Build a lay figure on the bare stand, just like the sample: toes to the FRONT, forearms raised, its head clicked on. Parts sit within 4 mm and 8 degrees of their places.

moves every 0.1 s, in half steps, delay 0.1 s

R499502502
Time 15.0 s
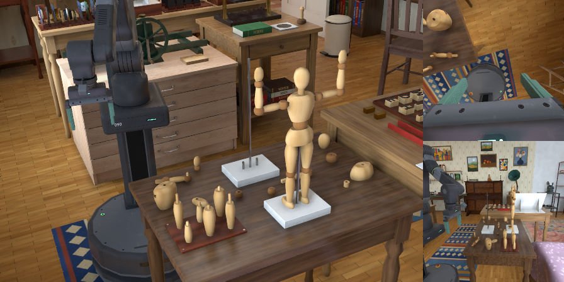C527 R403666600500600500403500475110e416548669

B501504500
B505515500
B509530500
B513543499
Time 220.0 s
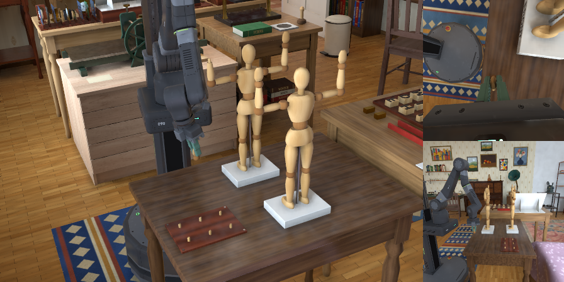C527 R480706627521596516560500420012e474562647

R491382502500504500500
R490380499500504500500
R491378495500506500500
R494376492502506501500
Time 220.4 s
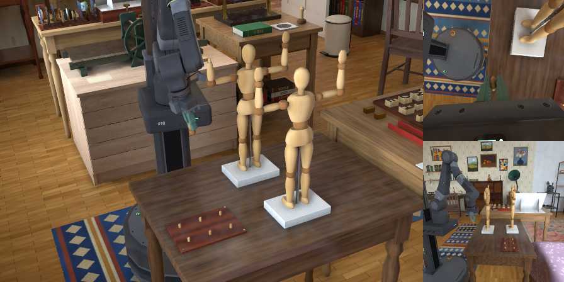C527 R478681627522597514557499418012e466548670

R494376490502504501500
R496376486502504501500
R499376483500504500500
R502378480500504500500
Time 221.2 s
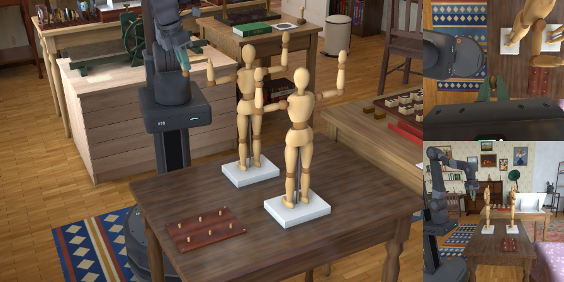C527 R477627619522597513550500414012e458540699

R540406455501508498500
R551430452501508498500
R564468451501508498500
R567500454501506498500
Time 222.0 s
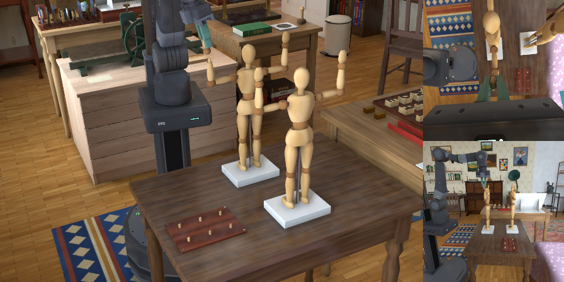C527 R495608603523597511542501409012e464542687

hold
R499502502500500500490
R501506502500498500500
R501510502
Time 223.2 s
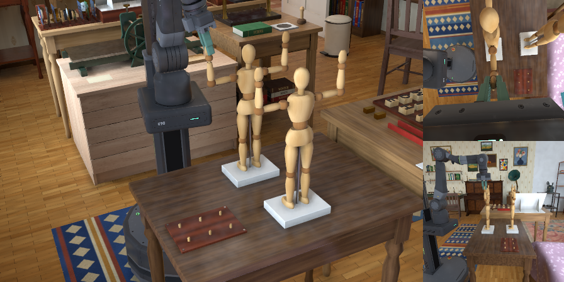C527 R496613603523597511543500410011e464542686

R499506502
hold
R499502502
hold
R499502502498500499514
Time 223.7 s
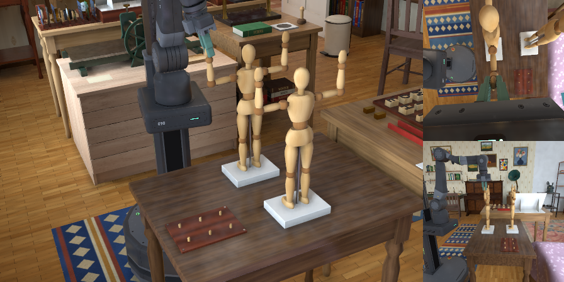C527 R496614603523597511543500410011e464543686

hold
hold
hold
hold
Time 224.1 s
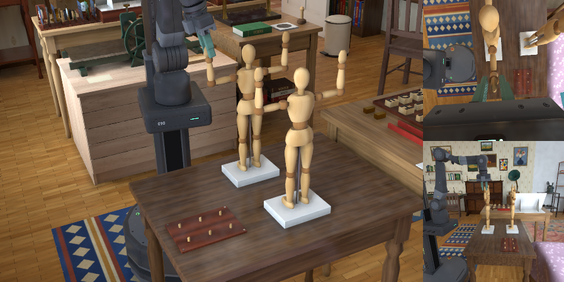C527 R496614603524597511543500410025e464542687

hold
R499498502
R496484501
R490468499
R485452500
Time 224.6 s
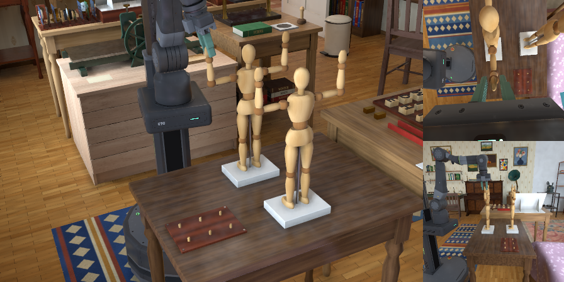C527 R496613603524597511543500410025e464542687

R480440505
R472432527
R464432552
R465438567
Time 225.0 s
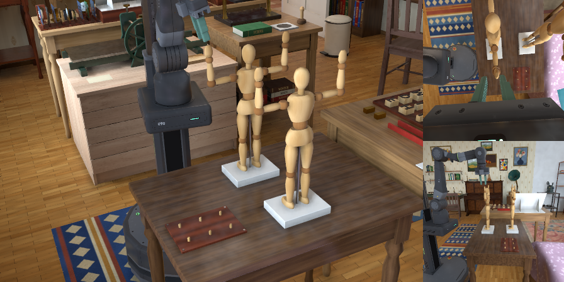C527 R492600605524597511543500409025e462542690

R471452567
R480466550
R485476531
R492488514
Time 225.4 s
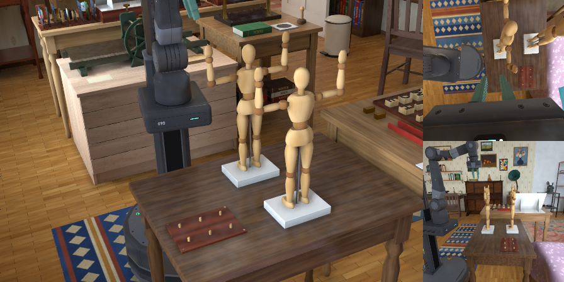C527 R486589618524597510543499410025e457540703

hold
hold
hold
hold
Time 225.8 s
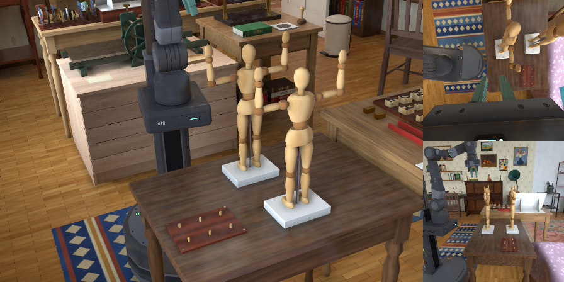C527 R485587619524597511543499410025e457540705

hold
hold
hold
hold
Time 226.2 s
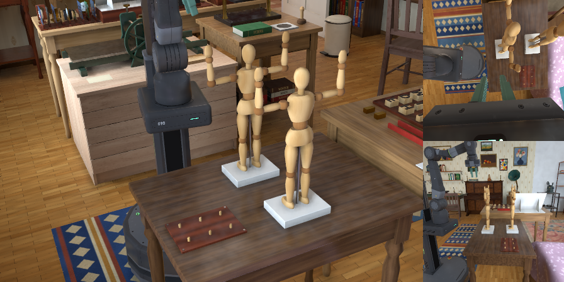C527 R485587619524597511543500410025e457540705

hold
hold
hold
hold
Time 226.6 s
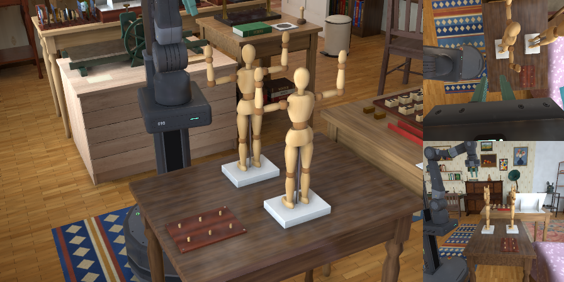C527 R485587619524597511543500410025e457540705

done
